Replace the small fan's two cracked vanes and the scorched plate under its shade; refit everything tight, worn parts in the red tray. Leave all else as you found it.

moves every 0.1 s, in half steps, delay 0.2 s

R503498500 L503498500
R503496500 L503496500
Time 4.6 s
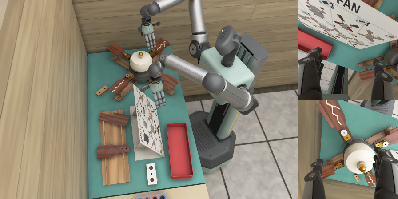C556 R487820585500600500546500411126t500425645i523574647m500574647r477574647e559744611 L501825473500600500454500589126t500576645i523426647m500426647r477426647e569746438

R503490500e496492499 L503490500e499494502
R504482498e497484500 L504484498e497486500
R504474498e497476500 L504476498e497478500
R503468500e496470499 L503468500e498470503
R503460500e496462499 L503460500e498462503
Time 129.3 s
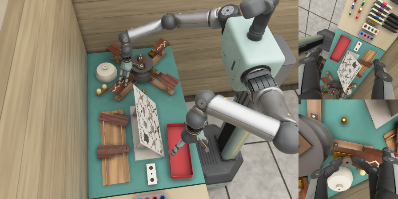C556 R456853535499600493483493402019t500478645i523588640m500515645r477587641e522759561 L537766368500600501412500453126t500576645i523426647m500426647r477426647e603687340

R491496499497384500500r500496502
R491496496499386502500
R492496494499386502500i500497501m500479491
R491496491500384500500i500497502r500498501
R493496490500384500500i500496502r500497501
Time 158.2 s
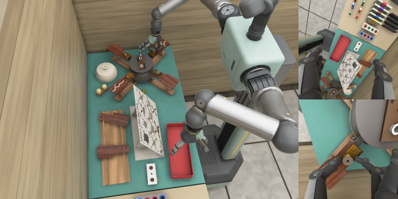C556 R499853596493600500400493506032t500474645i523603629m500524647r477601631e564741612 L536766369500600500412500453126t500576645i523426647m500426647r477426647e603687340

R503498500500598500500t500503500m500496499r500502498
R503498500499568502500t500504500m500494499e485500494
R501498498500540503500t500504500m500495500
R501496498502516501500t500504500m500496500
R503498500t500499500m500496500
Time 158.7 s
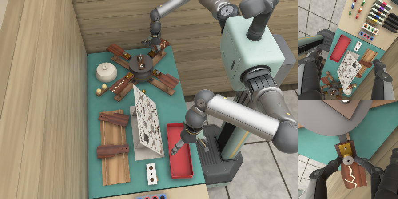C556 R499853596496600505439493579026t500476645i523603629m500521646r477600631e562741611 L536766369500600500412500453126t500576645i523426647m500426647r477426647e603687340

R503498500500500500500t500504499i500499501m500492497r500502498
Rt500511496i500494505m500483493r500499501
R503498500498474499500t500516494m500477490r500496504
R503498500498428499500i500494505r500493505
R503498500500396500500t500515495i500494505m500477491r500493505
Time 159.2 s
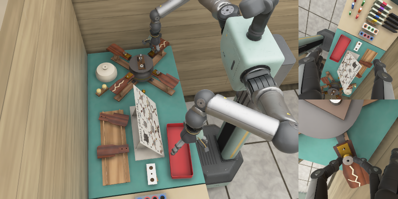C556 R499853596496600506442493581022t500478645i523601630m500518646r477599632e562741611 L536766369500600500412500453126t500576645i523426647m500426647r477426647e603687340

R503496500500384500500i500494505r500493505
R503496500500384500500i500493505r500493504
R503498500498382499500m500477490r500493504
R503498500498384499500
R503498500500382500500i500496502r500494503
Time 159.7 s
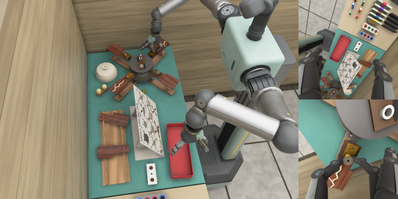C556 R499853596493600500400493496020t500479644i523591639m500518646r477588640e564740612 L536766369500600500412500453126t500576645i523426647m500426647r477426647e603687340

R503498500500384500500e486494495
R501498498500384500500i500496502r500495503
R501498498500384500500i500495502r500496502
R503498500500386500500
R501498498501384498500i500495502
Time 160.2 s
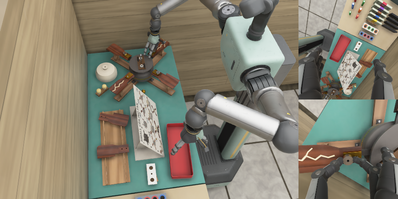C556 R499853596496600494449493414020t500479644i523585642m500518646r477581644e563739611 L536766369500600500412500453126t500576645i523426647m500426647r477426647e603687340

R501496498501382498500i500496502r500499500
R503496500498382499500e472496487
R503498500498382499500
R503496500500384500500
R503496500500384500500
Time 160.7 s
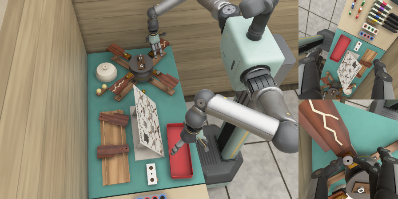C556 R499853596504600494560492421020t500479644i523578645m500517646r477577645e556739608 L536766369500600500412500453126t500576645i523426647m500426647r477426647e603688340

R503498500500382500500
R503496500500384500500e481490492
R503496500500384500500
R503496500500384500500
R503496500500384500500
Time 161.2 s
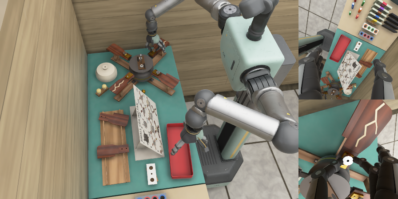C556 R499853596507600501598493517020t500479644i523578645m500517646r477578645e553737607 L536766369500600500412500453126t500576645i523426647m500426647r477426647e603687340

R503496500500386500500
R503496500500384500500e497486500
R503498500501384498500
R503498500501400498500t500508498m500488496
R504496501500432500500t500501500m500500501
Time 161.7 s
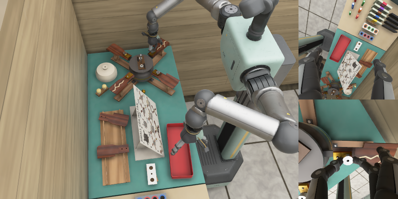C556 R499853596502600507531493595020t500479645i523578645m500517646r477578645e554734607 L536766369500600500412500453126t500576645i523426647m500426647r477426647e603687340

R504498501498460499500t500499500m500501500
hold
R502498501t500499499m500500499
Rm500501499
Rt500497500m500504500
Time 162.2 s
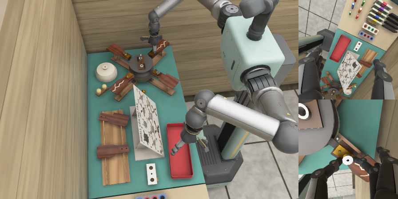C556 R499853596499600507486493599024t500477645i523578645m500519647r477578645e555734608 L536766369500600500412500453126t500576645i523426647m500426647r477426647e603687340

Rt500497500m500503500
R501498498502526501500
R501498498500572503500t500499500i500508496m500502500r500508496
R501498498500602503500i500516491m500502500r500516491
R503498500500614500500i500516490r500517490
